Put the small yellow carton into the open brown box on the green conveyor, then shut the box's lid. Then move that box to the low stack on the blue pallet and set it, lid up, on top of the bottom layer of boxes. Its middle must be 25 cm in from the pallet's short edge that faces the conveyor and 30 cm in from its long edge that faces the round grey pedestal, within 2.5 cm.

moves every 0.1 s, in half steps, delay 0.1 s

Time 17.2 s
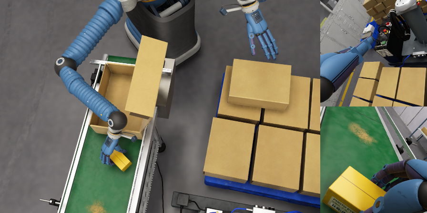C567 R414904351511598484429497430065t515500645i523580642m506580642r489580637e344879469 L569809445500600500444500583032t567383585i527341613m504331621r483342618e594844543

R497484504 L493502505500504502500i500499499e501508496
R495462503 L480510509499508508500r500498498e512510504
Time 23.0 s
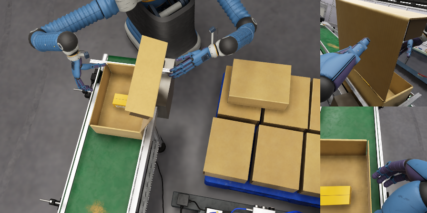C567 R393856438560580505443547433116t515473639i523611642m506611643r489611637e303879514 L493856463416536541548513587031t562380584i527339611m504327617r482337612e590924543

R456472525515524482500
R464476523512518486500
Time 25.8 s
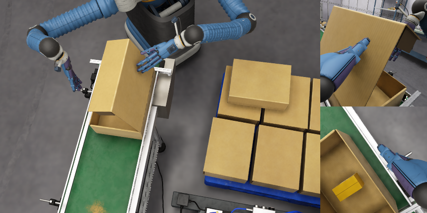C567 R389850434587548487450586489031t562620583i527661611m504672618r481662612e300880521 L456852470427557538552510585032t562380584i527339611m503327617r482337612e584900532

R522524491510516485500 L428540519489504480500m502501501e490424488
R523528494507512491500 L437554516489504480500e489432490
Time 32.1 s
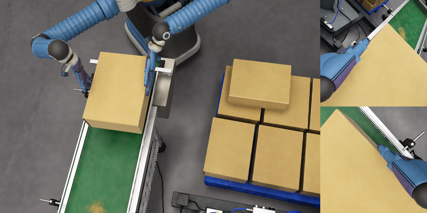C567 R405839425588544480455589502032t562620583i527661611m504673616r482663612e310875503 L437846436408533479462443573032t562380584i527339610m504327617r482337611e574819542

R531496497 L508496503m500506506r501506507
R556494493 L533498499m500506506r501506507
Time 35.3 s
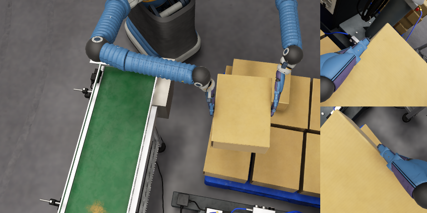C567 R552873402588545482455589501031t562620583i527661611m504672617r482663612e403825459 L584879414409534477461443573031t562380584i527339611m504328618r482337612e625872566

R537532498r500494506e536518488 L512536500r501505505
R522512499i500495506e522518489 L498516502501508506500
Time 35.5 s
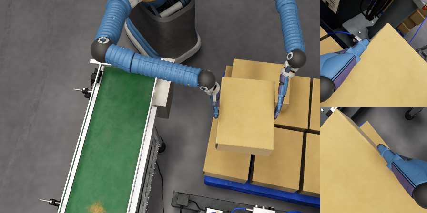C567 R557880402588545482455589501031t562620583i527661611m504672617r482663613e408825458 L589886414409533477461443573031t562380584i527339611m504328618r482337612e626876567

R514500502m500494507e511516492
Ri500495505
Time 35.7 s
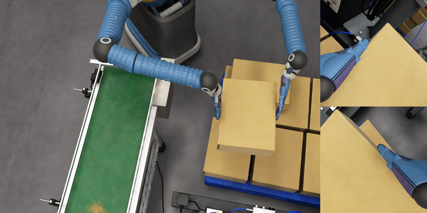C567 R558883401588545482455589501031t562620583i527661611m504672617r482663612e410825458 L590888413409533477461443573031t562380584i527339611m504328618r482337612e626877566

Ri500496504 Li500506506
Rm500491509 L485498504
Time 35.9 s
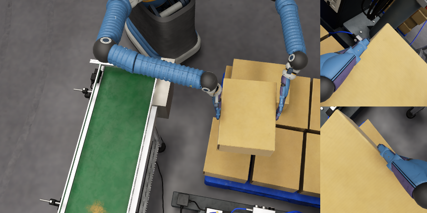C567 R559883402588545482455589501031t562620583i527661611m504672617r482663612e410825458 L590888413409533477461443573031t562380584i527339611m504328618r482337612e625877566

R516502501i500494506m500492509 L491506503
R527520498e526518490 L502524502
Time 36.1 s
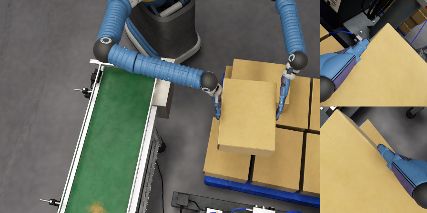C567 R559883402588545482455589501032t562620583i527661611m504673617r482663612e410825458 L590889414408533477461443572031t562380584i527339611m504328618r482337612e625877566

R541544498m500491509e542520488 L516548501
R553566498m500492509e557524487 L528570500r500505506
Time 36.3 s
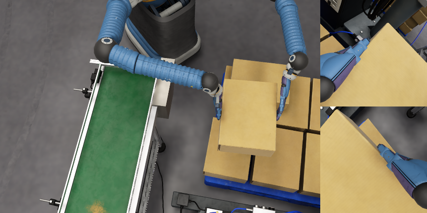C567 R560885401588545482455589501031t562620583i527661611m504672617r482663612e412826457 L592891413409533477461443573031t562380584i527339611m504328618r482337612e626879566

R561582497m500492509e569532485 L535586499
R561586496i501495505r501494506e569538485 L537590498m500507507
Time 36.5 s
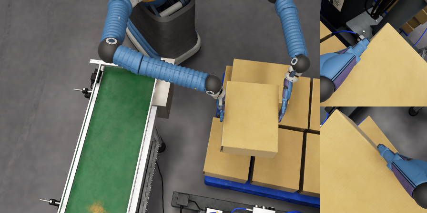C567 R565893401588545482455589501031t562620583i527660611m504672617r482663612e417827457 L596899413409533477461443572031t562380584i527339611m504328618r482337612e625883566

R559588497e569544485 L535594499
R553590498m500492508e571546485 L528594500
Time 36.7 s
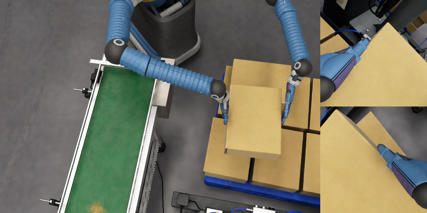C567 R570903401588545482454589501031t562620583i527660611m504672618r482663612e424829456 L602909413408533477461443573031t562380584i527339611m504328618r481337612e625888566

R547594499e563552486 L522598503r501505505
R540596500i500495506e561556485 L514602504
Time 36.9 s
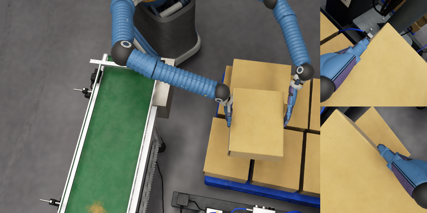C567 R575913400588545482455589501031t562620583i527660611m504672618r482662612e431832455 L607919412408533477461443573031t562380584i527339611m504328617r481337612e624893565

R532596501e553558486 L507602505
R524594502i500495505e544556489 L499600504
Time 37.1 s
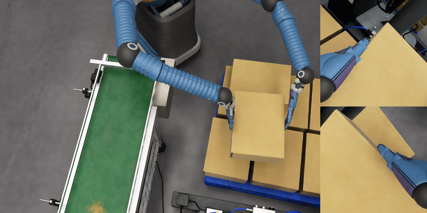C567 R578924401588545482455589501031t562620583i527660611m504672618r482662612e436836455 L610930413408533477461443573031t562380584i527339611m504328617r482337612e622899564

R517596505i500495505e542558488 L493602505
R514600504e542560488 L489606506
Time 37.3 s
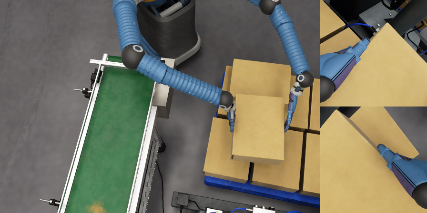C567 R580935401588545482455589501031t562620583i527660611m504672618r482662612e441839454 L612940413408533477461443573031t562380584i527339611m504328617r482337612e620904563

R512594504r500494507e540564490 L485598508
R509594506e534570489 L484600510
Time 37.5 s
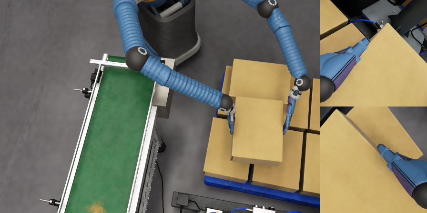C567 R581946401588544482455589501031t562620583i527660611m504672618r482662612e445843454 L613952413408533477461443573031t562380584i527339611m504328617r482337612e618909562

R510580504i500496505m499492508e532566491 L485586508
R510564504r500494506e525558494 L483568507
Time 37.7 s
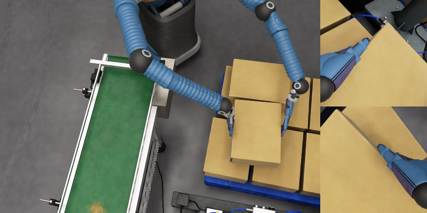C567 R581957402588545482455589501031t562620583i527660611m504672618r482663612e448848453 L613963414408533477462443573031t562380584i527339611m504328617r482337612e615914561

R510546502 L483550505r501505506
R510524500 L485532506
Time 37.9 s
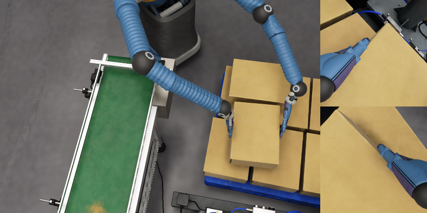C567 R580966402588545482455589501031t562620583i527661611m504672617r482663613e450852453 L612971414408533478462443573031t562380584i527339611m504328617r482337612e613919560

R508516499r500495506 L483522505
L483510505
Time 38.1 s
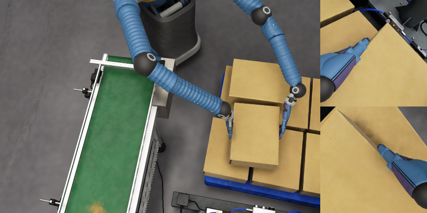C567 R581968402588545482455589501031t562620583i527661612m504672618r482662613e451854452 L613974414408533477462443573031t562380584i527339611m504328617r482337612e611920559

Lr501505505
Ri500497503r501496504
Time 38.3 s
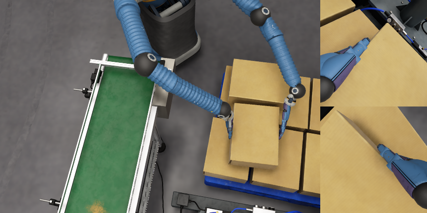C567 R581970402587545482454589501030t562620583i527660612m504671618r481662613e452855452 L613976414408533477461443573031t562380584i527339611m504328617r482337612e610921558

Rm500493507
R504496501i500498502 L488498502499504504500r500505505
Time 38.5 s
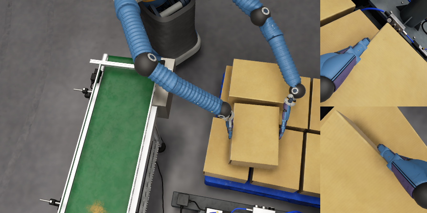C567 R581970402587545482454589501030t562620583i527660613m504671619r481662614e452855452 L613976414409533477461443573031t562380584i527339611m505328617r482337612e610921558

R491496503m500494507 L496498497500498500500
R481494505i500499501m500494507r500498502e488504496 L507494495499494496500m499507507
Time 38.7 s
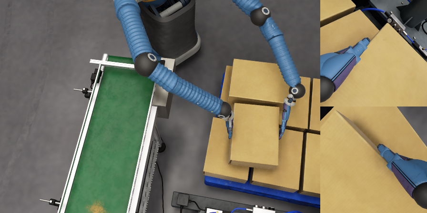C567 R580970402587545482454589501029t562620583i527659613m504670619r482661614e452855452 L613977414409534476460444573031t562380584i527340611m504328618r482338613e610921559

R472494508i500501499m500496505e488494498 L516482499499492492500r500503503
R470482507i500503497r500503497 L523458510499492492500i500499499m499500500r500498498
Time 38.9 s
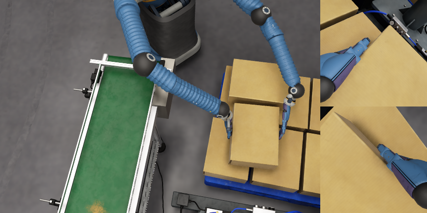C567 R578970402588544482456590501027t562620583i527658614m504667623r482659617e451854452 L614977413410536473457445571026t562380584i527344616m504333623r482342617e611921560

R469466505501500494500m500504496r500504496 L526428526i500495495m500494494r499496496
R471440504503500494500m500506493 L524406538498500500500i500495495m501493493r499495495e546464540
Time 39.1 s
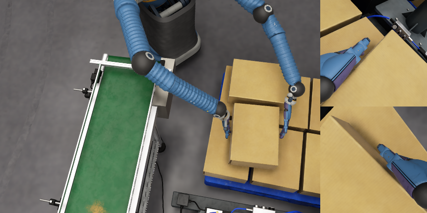C567 R575969403589542482457590501027t562620583i527659613m504665626r482659616e448851452 L616974413413539470452446570025t562380584i527345617m503335625r482342617e616919563

R474420500507500495500m500506493 L523398544i500497496e546458542
R478406499509500495500 L523398544i500499498r500499499e542460539
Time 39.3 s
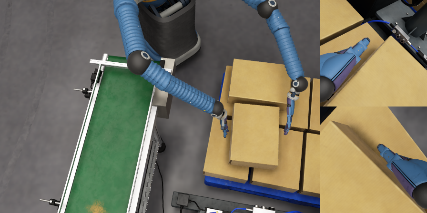C567 R572964403590540482459591502029t562620583i527661612m504669622r482662613e443848452 L619965417413539470452447570030t562380584i527341613m504330620r482338613e622915569

R478406497509500495500m500502498 L522406542e535466536
R480406497507500495500 L519416535e526472526
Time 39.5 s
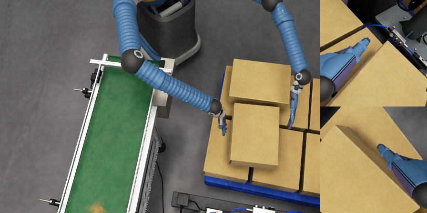C567 R570954403590540483461592505031t562620583i527661611m504671618r482663613e436844452 L621954422413539470452447570031t562380584i527340611m504328618r481337612e628909575

R481406495507498495500 L516430527e516478517
R482420497507498497500 L509456520
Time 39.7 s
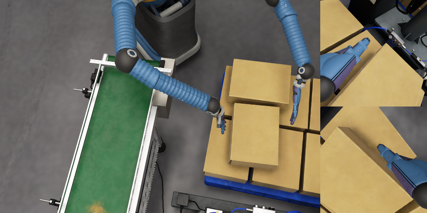C567 R568945402591539484462592508031t562620583i527661611m504672617r482663613e430842452 L623946425413539470452447570031t562380584i527340611m504328618r481337612e632905580

R486444498 L502482511
R494464501502500498500
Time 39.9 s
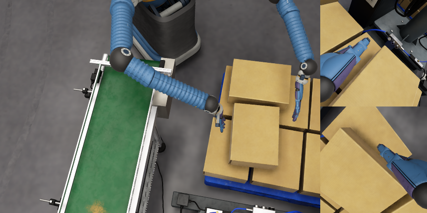C567 R566936402591538485463592510031t562620583i527661611m504673617r482663613e425840452 L624941428413539470452447570031t562380584i527340611m504328618r481337612e633903582

R498482502
hold
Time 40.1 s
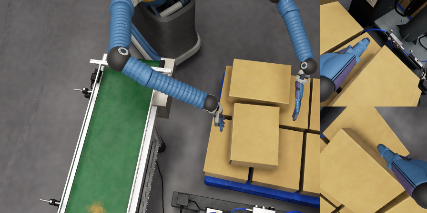C567 R565932402591538486463592511031t562620583i527661611m504672617r482663613e423839452 L624941428413539470452447570031t562380584i527340611m504328618r481337612e634903583

L500494502
hold
hold
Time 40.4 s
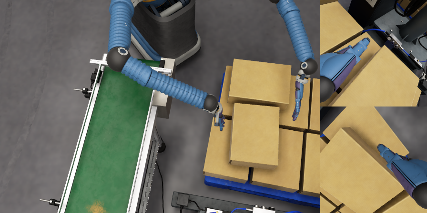C567 R565932402591538486463592511031t562620583i527661611m504672617r482663613e423839452 L624940428413539470452447570031t562380584i527340611m504328618r481337612e634903583

hold
R498496502 L498496500
L496494499
hold
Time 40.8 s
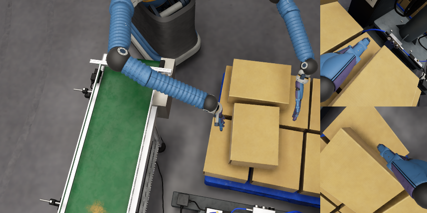C567 R565932402591538486463592511031t562620583i527661611m504672617r482663613e422839452 L624940428413539470452447570031t562380584i527340611m504328618r481337612e634903582

hold
hold
